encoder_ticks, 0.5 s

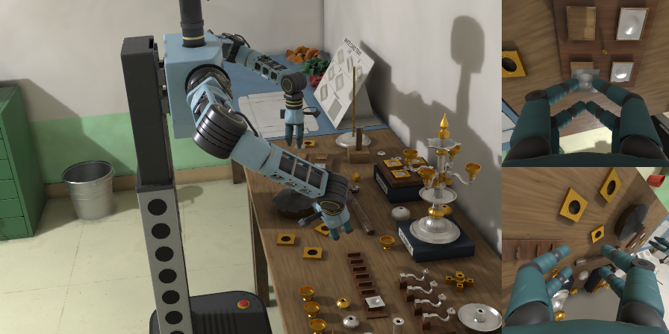R joints 33 98 -70 104 -41 49 49, 352 -369 118, 16 62 -77, -33 77 55, 42, tips 19 -29 131, 19 29 131, -19 29 131, -19 -29 131. L joints 55 65 -81 118 68 -76 125, 375 239 76, -2 -3 -100, -32 -95 4, 17, tips 18 17 130, 19 -17 130, -19 -6 126, -19 8 126. Torso joints 724. Base. Camera 9 -1685 967, 9 89 -45, 99 -14 -6
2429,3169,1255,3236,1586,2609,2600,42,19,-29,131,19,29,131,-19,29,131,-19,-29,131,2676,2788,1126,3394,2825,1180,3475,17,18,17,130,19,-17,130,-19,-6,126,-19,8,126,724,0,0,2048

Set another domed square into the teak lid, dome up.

2458,3051,1337,2996,1286,2779,2156,42,19,-29,131,19,29,131,-19,29,131,-19,-29,131,2673,2789,1121,3401,2797,1180,3494,3,18,11,128,19,-5,126,-19,-6,126,-19,7,126,724,0,0,2048
